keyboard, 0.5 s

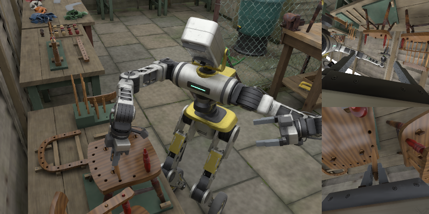R -149 716 658, -22 97 -9, 38 0 -92, 15. L 370 615 715, -92 34 20, -21 0 -98, 110. Base. Camera 1089, 2 58 81, 100 -3 0

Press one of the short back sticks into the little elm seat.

R> d1 f15 w2 x15
